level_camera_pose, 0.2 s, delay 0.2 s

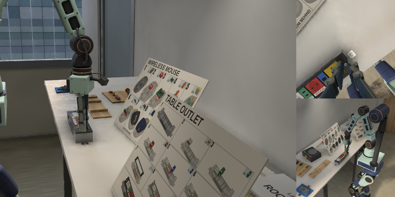R -212 439 1179, 0 100 0, -10 0 -100, 14. Base. Camera 502, 1 27 96, 100 -3 0
R447610545500600500490500400014 B500500500

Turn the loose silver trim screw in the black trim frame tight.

R447610545500600500445500416000
